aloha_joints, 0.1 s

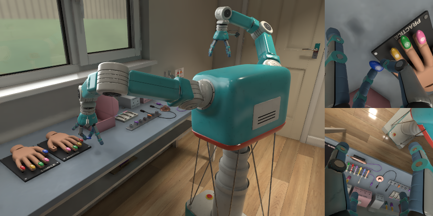R joints 126 68 -68 109 133 -106 -12, 328 -186 372, 0 0 -100, 0 100 0, 126, tips 0 -73 123, 72 0 123, 0 72 123, -72 0 123. L joints 52 112 -69 105 100 -58 -55, 367 601 59, 13 9 -99, -45 89 2, 12, tips 0 12 124, 85 0 117, 0 -13 123, -88 0 116. Torso joints 302. Base. Camera -557 834 560, 76 -53 -37, -57 -82 0
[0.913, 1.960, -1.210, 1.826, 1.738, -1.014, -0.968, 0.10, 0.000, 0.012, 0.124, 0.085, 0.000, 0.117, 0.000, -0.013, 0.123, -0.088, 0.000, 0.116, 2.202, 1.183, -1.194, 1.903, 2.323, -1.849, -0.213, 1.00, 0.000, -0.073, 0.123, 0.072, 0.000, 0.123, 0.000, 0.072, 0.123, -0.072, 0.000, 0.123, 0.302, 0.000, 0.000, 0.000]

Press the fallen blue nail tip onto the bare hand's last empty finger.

[0.928, 1.961, -1.190, 1.733, 1.797, -1.066, -1.086, 0.00, 0.000, 0.006, 0.120, 0.089, 0.000, 0.115, 0.000, -0.004, 0.119, -0.089, 0.000, 0.115, 2.202, 1.182, -1.194, 1.902, 2.323, -1.849, -0.213, 1.00, 0.000, -0.073, 0.123, 0.072, 0.000, 0.123, 0.000, 0.072, 0.123, -0.072, 0.000, 0.123, 0.302, 0.000, 0.000, 0.000]
